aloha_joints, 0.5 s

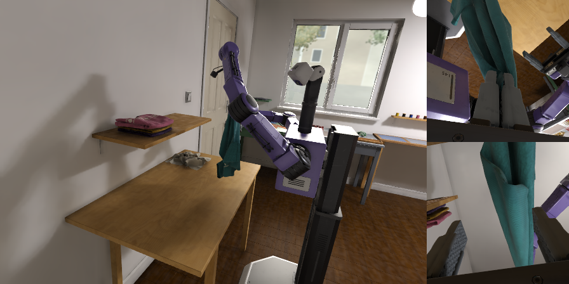R joints 123 76 63 109 153 75 76, 446 -171 334, -7 98 -21, -100 -7 -1, 79. L joints 131 15 102 61 13 -142 -25, 407 3 532, -11 -35 -93, 52 -82 25, 7. Torso joints 666. Base. Camera 73 1133 638, 34 -90 -29, -93 -37 7
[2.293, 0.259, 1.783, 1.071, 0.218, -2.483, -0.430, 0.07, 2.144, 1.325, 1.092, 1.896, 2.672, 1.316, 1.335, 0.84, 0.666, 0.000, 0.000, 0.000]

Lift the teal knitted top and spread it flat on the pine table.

[2.300, 0.252, 1.758, 1.041, 0.141, -2.426, -0.402, 0.05, 2.208, 1.540, 1.082, 2.177, 2.640, 0.942, 1.649, 0.91, 0.666, 0.000, 0.000, 0.000]
